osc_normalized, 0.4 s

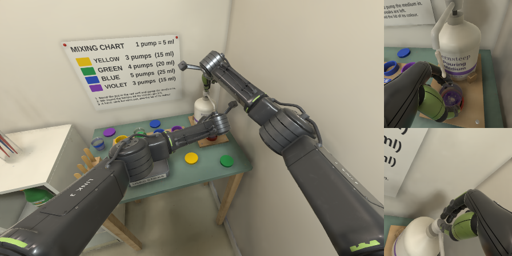R 755 -68 225, 25 -2 -97, 96 -14 25, 4, tips 16 36 125, 23 56 126, 6 55 125, -10 41 66, -22 39 60. L 646 -94 60, 32 -33 -89, -71 -70 0, 43, tips 16 -15 124, 24 -72 125, 6 -72 126, -10 -43 56, -22 -41 51. Base. Head 0 43. Camera 106 0 577, 73 0 -68, 0 -100 0

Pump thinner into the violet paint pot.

[-0.002, -0.001, -0.053, 0.000, 0.000, 0.000, 0.96, -0.002, 0.009, 0.001, 0.000, 0.000, 0.000, 0.000, 0.000, 0.000, 0.000, 0.000, 0.000, 0.000, 0.000, 0.000, -0.002, 0.000, 0.002, 0.000, 0.000, 0.000, 0.42, -0.009, -0.001, -0.005, 0.000, 0.000, 0.000, 0.000, 0.000, 0.000, 0.000, 0.000, 0.000, 0.000, 0.000, 0.000, 0.000, 0.000, 0.000, 0.000, 0.000]
